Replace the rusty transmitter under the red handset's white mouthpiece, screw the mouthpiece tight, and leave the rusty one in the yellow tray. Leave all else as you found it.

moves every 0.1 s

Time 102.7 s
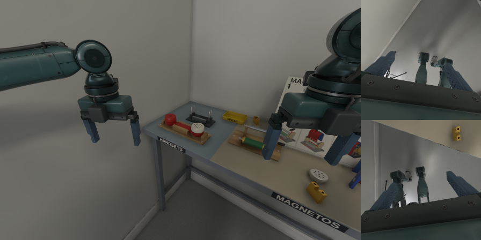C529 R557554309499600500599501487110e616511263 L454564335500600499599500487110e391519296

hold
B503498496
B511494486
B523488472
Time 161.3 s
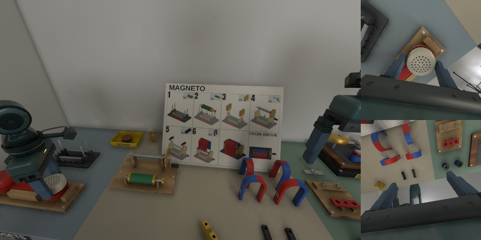C529 R577558307499600500599501489110e626523252 L409595319500600500548500412066e367550258

L500500500500443500500
L500500500500442500500e500499501
L500500500500442499500
L500499500500443499500
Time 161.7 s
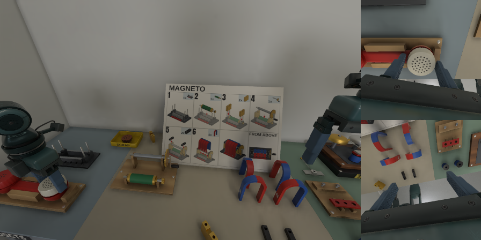C529 R577559307499600500599501488110e626523252 L409596319500600500597500477066e367550257

L500499500500442499500
L500500500500443499500
L500501500499443499500
L500500500499443499500
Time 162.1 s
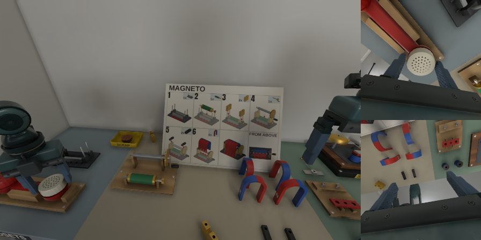C529 R577559307499600500599501488110e626523252 L409596319500600500583500556066e367550257

L500500500500443500500
L500499500500443500500
L500500500500442499500
L500500500500442499500
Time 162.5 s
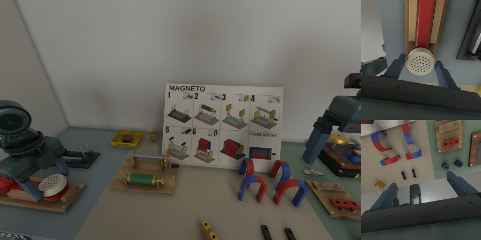C529 R577559307499600500599501488110e626523252 L409596320500600500514500599066e367550258

L500500500500443500500
L500500500500447500500
L500500500500455499500
L500500500500472499500
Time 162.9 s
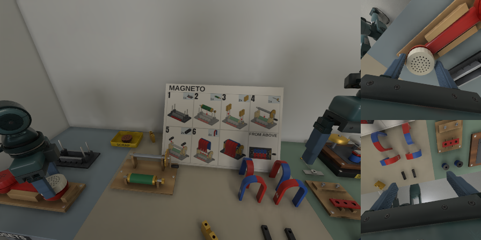C529 R577559307499600500599501488110e626523252 L409595319500600500446500584066e367550257

L500500500500490500500
hold
L500500500500500500482
hold
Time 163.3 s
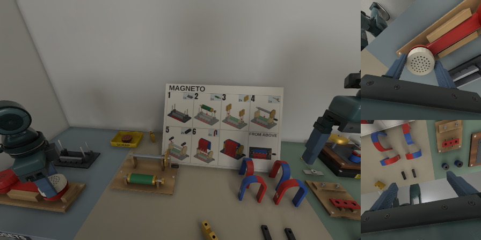C529 R577559307499600500599501488110e626523252 L409595319500600500443500582059e367550258

hold
hold
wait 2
L500500500500519500500
L500501500500538501500
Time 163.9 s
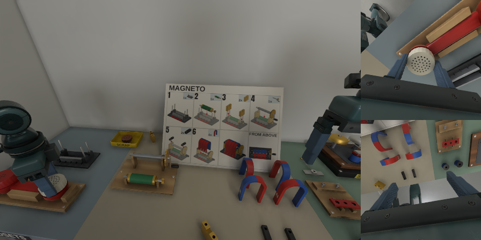C529 R577559307499600500599501488110e626523252 L409595320500600500451500587058e367550257

L500501500500550501500
L500501500500555501500
L500501500500557501500
L500501500500558501500
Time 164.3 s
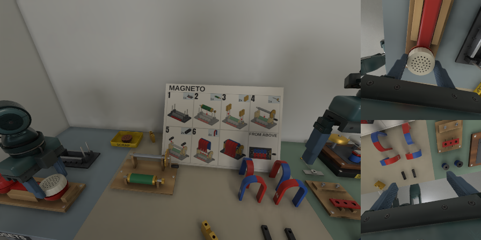C529 R577559307499600500599501488110e626523252 L409596320500600500526500597058e367550258

L500501500500557501500
L500501500501558501500
L500501500501558501500
L500501500501558501500
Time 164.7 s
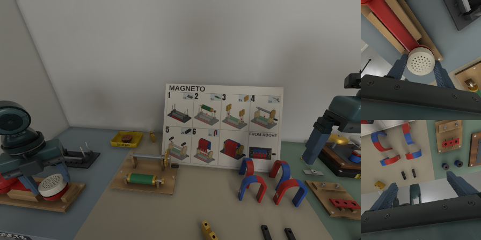C529 R577559307499600500599501488110e626523252 L409596319501600500589499546058e367550257

L500501500500557501500
L500501500500557501500
L500501500500557501500
L500501500501557501500
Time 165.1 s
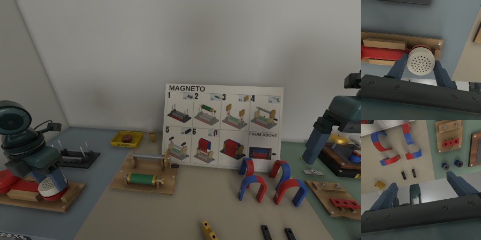C529 R577559307499600500599501488110e626523252 L409596319500600500594499466058e368550258

L500501500501558501500
L500501500501558501500
L500501500500557501500
L500501500500557501500
